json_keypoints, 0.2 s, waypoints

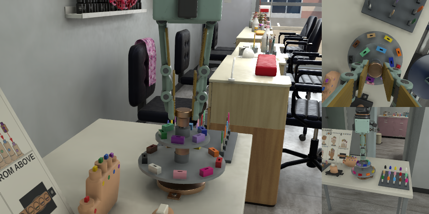R 661 -100 1015, 0 0 -100, -97 -24 0, 32. Camera 515 586 1215, 26 -93 -28, -96 -27 2
{"arm": {"points": [661.1, -100.5, 1135.1, 685.9, -94.4, 1015.0, 635.7, -106.5, 1015.2]}}

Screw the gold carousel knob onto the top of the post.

{"arm": {"points": [661.3, -100.2, 1134.3, 671.7, -102.0, 1014.4, 651.9, -99.3, 1014.3]}}
